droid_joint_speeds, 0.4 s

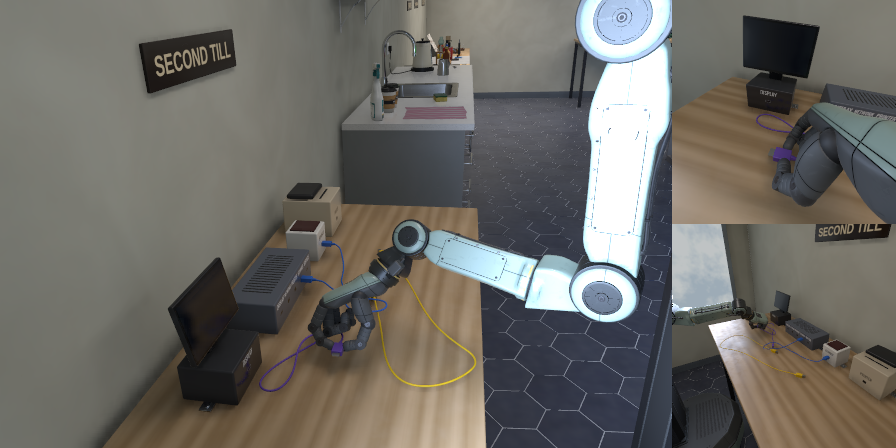R joints 16 -9 107 34 -68 -10, 508 36 35, 1 47 -88, 100 -2 0, 6, tips 21 40 128, 24 74 131, 8 54 75, -14 52 67. Torso joints 711. Base. Camera 228 865 668, 29 -88 -38, -96 -29 -5

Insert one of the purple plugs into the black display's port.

[-0.49, 0.17, -0.06, -0.91, 0.41, 1.43, 1.00, 0.003, 0.017, -0.009, 0.001, -0.015, -0.010, 0.000, 0.000, 0.000, 0.000, 0.001, 0.004, 0.000, 0.000, 0.000, 0.000]
